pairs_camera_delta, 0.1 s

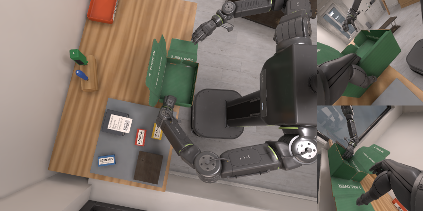R 219 -353 1002, -51 49 71, -59 40 -70, 75, tips 12 -6 104, 18 82 105, 3 82 105, -10 84 102, -23 79 90. L 72 -14 1036, 0 6 100, -35 94 -6, 4, tips 14 -30 104, 18 -48 106, 5 -46 105, -11 -45 102, -23 -45 91. Base. Camera 1865, 2 -13 -99

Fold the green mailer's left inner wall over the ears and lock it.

R: position x=+19 y=-36 z=+47 rotation rx=-3.9 ry=-4.8 rz=+2.1 grip=-9 thumb thumb_x=+0 thumb_y=+6 thumb_z=+0 index index_x=+0 index_y=-4 index_z=+0 middle middle_x=+0 middle_y=-4 middle_z=+0 ring ring_x=+0 ring_y=-4 ring_z=+0 little little_x=+0 little_y=+1 little_z=+0 | L: position x=+0 y=+0 z=+0 rotation rx=-0.1 ry=-0.1 rz=+0.1 grip=+1 thumb thumb_x=+0 thumb_y=+0 thumb_z=+0 index index_x=+0 index_y=-1 index_z=+0 middle middle_x=+0 middle_y=-1 middle_z=+0 ring ring_x=+0 ring_y=-1 ring_z=+0 little little_x=+0 little_y=-3 little_z=+0 | base forward=+0 left=+0 turn_left=+0.0
